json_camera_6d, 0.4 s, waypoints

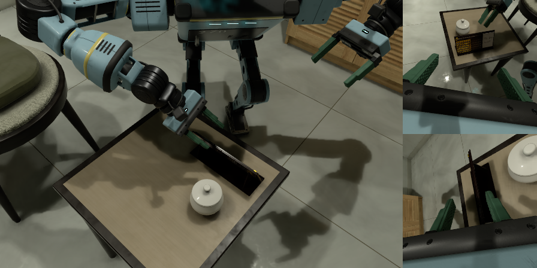R 27 1 834, 72 57 41, -59 80 -9, 57. L 326 -162 788, -71 67 19, -41 -63 66, 110. Camera 1241, 1 -63 -77
{"right": {"position": [0.027, 0.001, 0.834], "rotation": [0.379, 0.173, -0.909, -0.587, 0.804, -0.092], "gripper": 0.057}, "left": {"position": [0.326, -0.162, 0.788], "rotation": [-0.564, -0.389, -0.729, -0.414, -0.631, 0.657], "gripper": 0.110}}

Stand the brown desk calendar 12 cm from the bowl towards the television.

{"right": {"position": [0.028, 0.002, 0.834], "rotation": [0.379, 0.176, -0.908, -0.585, 0.806, -0.088], "gripper": 0.054}, "left": {"position": [0.326, -0.162, 0.788], "rotation": [-0.563, -0.389, -0.729, -0.413, -0.631, 0.656], "gripper": 0.110}}
